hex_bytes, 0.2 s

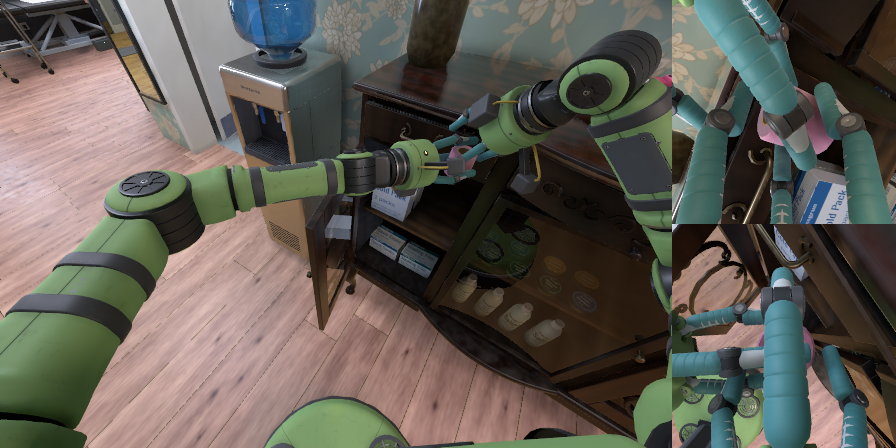R 238 288 437, -22 79 58, 68 -30 67, 79. L 243 297 427, 92 12 37, 27 50 -83, 54. Camera 1303, 0 76 66, 100 0 0

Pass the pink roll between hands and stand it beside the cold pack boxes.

80280480880080080039F800800800800800800820
